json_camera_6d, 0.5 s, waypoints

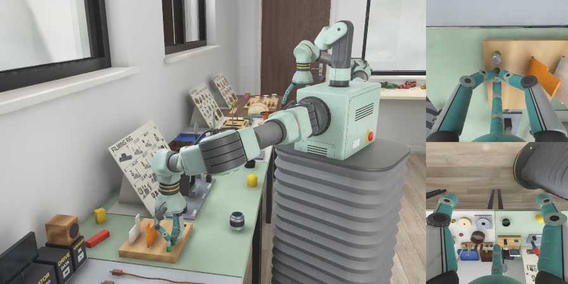R 420 -189 1741, 2 95 30, -68 23 -70, 142, tips 0 -82 147, 71 41 147, -71 41 147. L -126 289 1135, 2 95 30, -96 11 -27, 11, tips 0 13 147, 11 -6 148, -13 -7 147. Base. Camera 670, -2 -95 -30
{"right": {"position": [0.420, -0.189, 1.741], "rotation": [0.734, 0.193, -0.651, -0.679, 0.233, -0.696], "gripper": 0.142, "thumb": [0.000, -0.082, 0.147], "index": [0.071, 0.041, 0.147], "middle": [-0.071, 0.041, 0.147]}, "left": {"position": [-0.126, 0.289, 1.135], "rotation": [0.292, 0.283, -0.914, -0.956, 0.108, -0.272], "gripper": 0.011, "thumb": [0.000, 0.013, 0.147], "index": [0.011, -0.006, 0.148], "middle": [-0.013, -0.007, 0.147]}, "base": [0.000, 0.000, 0.000]}

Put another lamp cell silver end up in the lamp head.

{"right": {"position": [0.420, -0.189, 1.741], "rotation": [0.734, 0.193, -0.652, -0.679, 0.232, -0.696], "gripper": 0.142, "thumb": [0.000, -0.082, 0.147], "index": [0.071, 0.041, 0.147], "middle": [-0.071, 0.041, 0.147]}, "left": {"position": [-0.127, 0.267, 1.129], "rotation": [0.292, 0.283, -0.914, -0.956, 0.108, -0.272], "gripper": 0.000, "thumb": [0.000, 0.005, 0.143], "index": [0.000, 0.000, 0.141], "middle": [-0.003, -0.002, 0.142]}, "base": [0.000, 0.000, 0.000]}
